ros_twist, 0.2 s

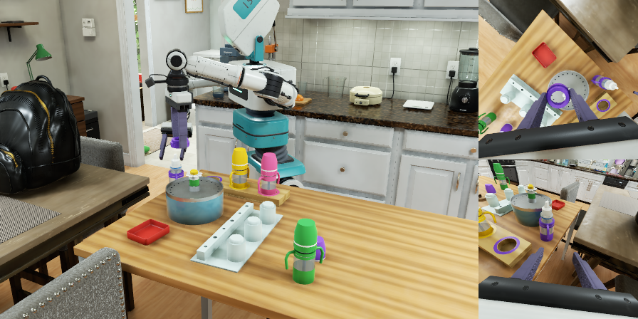R 456 34 98, 39 72 -58, 88 -48 -1, 74. L 518 417 281, 1 1 -100, 3 -100 -1, 58. Base. Camera 877 1780 715, -36 -87 -33, -92 38 0

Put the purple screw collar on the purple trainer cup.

right_twist: {linear: {x: 0.036, y: 0.208, z: -0.131}, angular: {x: 0.65, y: -0.26, z: 0.85}}
right_gripper: {position: 0.074}
left_twist: {linear: {x: -0.035, y: -0.204, z: 0.083}, angular: {x: -0.01, y: 0.00, z: 1.25}}
left_gripper: {position: 0.049}
cmd_vel: {linear: {x: 0.000, y: 0.000}, angular: {z: 0.00}}
